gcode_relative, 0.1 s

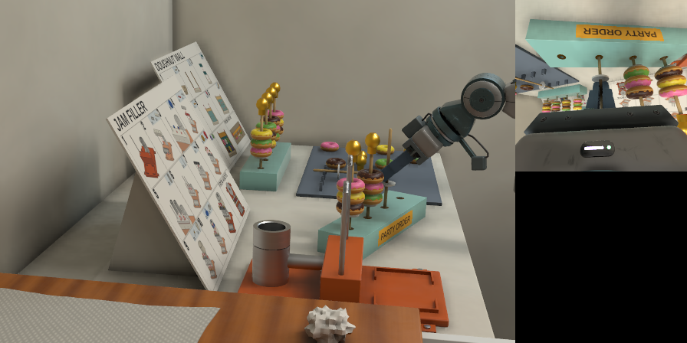R 552 179 107, 62 -34 -70, 48 88 0, 5. Base. Camera 923 1522 485, -9 -96 -27, -100 9 2

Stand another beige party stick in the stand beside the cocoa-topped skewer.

G91 G1 X0.1 Y-0.6 Z-5.3 A0.6 B0.0 C-0.1 S20.5
